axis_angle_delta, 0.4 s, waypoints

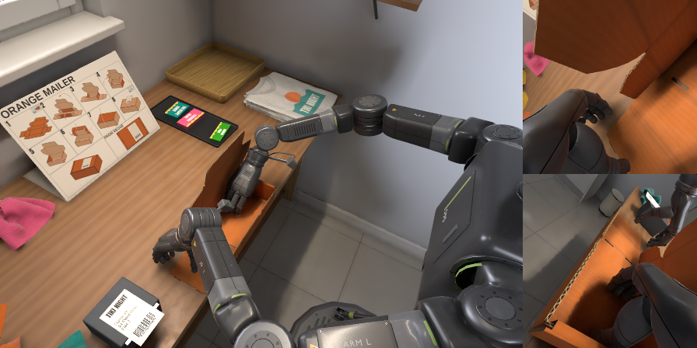R 555 -44 18, 9 1 -100, 0 100 1, 62, tips 15 8 125, 21 85 126, 4 85 125, -13 86 122, -26 83 111. L 586 223 37, -19 16 -97, -97 11 21, 71, tips 15 -4 124, 21 -90 125, 4 -90 125, -12 -90 122, -28 -92 108. Base. Camera 272 552 856, 25 -64 -73, -88 -47 10

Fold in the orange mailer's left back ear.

right position: 0.0 -0.2 -0.4; rotation: -0.79 0.51 -0.33 0.2; gripper: 5.1; thumb: 0.0 1.1 0.0; index: 0.0 -0.5 0.0; middle: 0.0 -0.3 0.0; ring: 0.0 0.0 0.0; little: -0.1 0.5 -0.2
left position: -0.3 0.0 -1.1; gripper: 7.1; thumb: 0.0 0.0 0.0; index: 0.0 0.1 0.0; middle: 0.0 0.0 0.0; ring: 0.0 0.0 0.0
base: 0.0 0.0 0.0
